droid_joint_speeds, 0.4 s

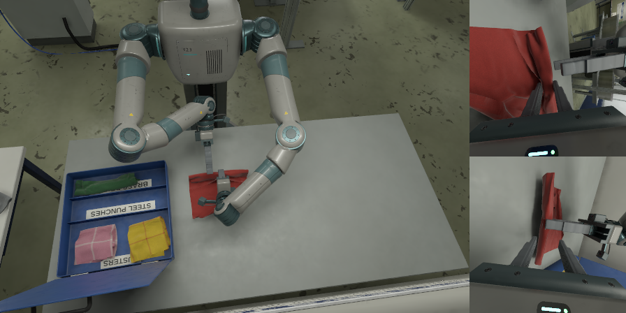R joints 90 7 -115 139 39 -106 45, 481 -13 961, 70 0 -71, 71 0 70, 58. L joints 80 9 -101 62 129 -106 -36, 508 34 930, -79 0 -61, -61 0 79, 29. Torso joints 748. Base. Camera 980 -5 2045, -45 8 -89, 11 99 4

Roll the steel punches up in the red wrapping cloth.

[0.08, -0.07, -0.08, 0.01, 0.02, 0.03, 0.10, 0.54, 0.00, -0.02, 0.00, -0.04, 0.03, -0.05, -0.01, 0.85, -0.008, 0.000, 0.000, 0.000]
